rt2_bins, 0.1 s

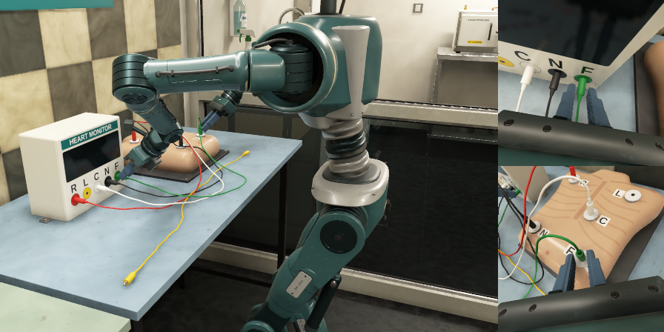R 496 -250 112, 50 54 -68, 72 -70 -2, 20. L 554 122 63, 71 1 -71, 2 -100 0, 20. Base. Camera -223 1132 538, 35 -87 -35, -93 -37 1

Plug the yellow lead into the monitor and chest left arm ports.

0 124 125 132 122 131 130 210 116 133 136 128 128 135 208 128 128 128
